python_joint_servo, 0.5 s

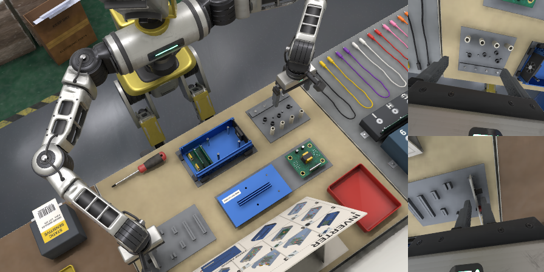R joints 83 45 -86 70 -94 87 -158, 542 -315 48, 0 0 -100, 5 -100 0, 21. L joints 99 76 -94 124 -85 93 -132, 345 305 121, 0 0 -100, 0 -100 0, 110. Torso joints 346. Base. Camera 835 -209 1155, -43 17 -89, 48 87 -7
right.servo_j([1.449, 0.786, -1.509, 1.223, -1.642, 1.517, -2.753])
right.gripper.move(0.021)
left.servo_j([1.735, 1.331, -1.639, 2.173, -1.487, 1.623, -2.298])
left.gripper.move(0.110)
torso.move(0.346)
base.move(0.000, 0.000, 0.000)

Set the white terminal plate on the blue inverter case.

right.gripper.move(0.000)
